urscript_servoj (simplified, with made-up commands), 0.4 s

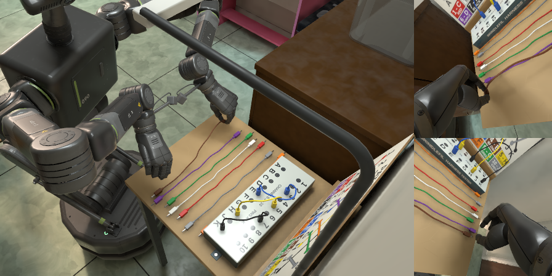R joints 124 23 -112 131 79 -100 130, 387 -130 98, -10 -18 -98, 87 -49 0, 8, tips 15 31 124, 15 64 125, 7 43 74, -10 40 66, -22 39 59. L joints 107 47 -106 127 48 -77 74, 475 166 53, 4 19 -98, -98 19 0, 1, tips 15 -35 124, 16 -57 126, 7 -45 63, -10 -42 56, -22 -42 51. Torso joints 177. Base. Camera 714 -543 900, -24 57 -79, 92 39 0
right: servoj([2.1656, 0.3986, -1.9547, 2.2848, 1.3856, -1.7466, 2.2620])
right: rq_move(234)
right: set_thumb([0.015, 0.031, 0.124])
right: set_index([0.015, 0.064, 0.125])
right: set_middle([0.007, 0.043, 0.074])
right: set_ring([-0.010, 0.040, 0.066])
right: set_little([-0.022, 0.039, 0.059])
left: servoj([1.8652, 0.8240, -1.8581, 2.2238, 0.8290, -1.3373, 1.2974])
left: rq_move(252)
left: set_thumb([0.015, -0.035, 0.124])
left: set_index([0.016, -0.057, 0.126])
left: set_middle([0.007, -0.045, 0.063])
left: set_ring([-0.010, -0.042, 0.056])
left: set_little([-0.022, -0.042, 0.051])
set_torso([0.177])
set_base([0.000, 0.000, 0.0000])

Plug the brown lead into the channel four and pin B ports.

right: servoj([2.2002, 0.2004, -2.0697, 2.1266, 1.5217, -1.7625, 2.0922])
right: rq_move(233)
right: set_little([-0.022, 0.039, 0.060])
left: servoj([1.8138, 0.9987, -1.7797, 2.2538, 0.8876, -1.0943, 1.3657])
left: rq_move(255)
left: set_thumb([0.016, -0.042, 0.122])
left: set_index([0.018, -0.049, 0.122])
left: set_ring([-0.011, -0.043, 0.056])
set_torso([0.175])
set_base([0.000, 0.000, -0.0002])
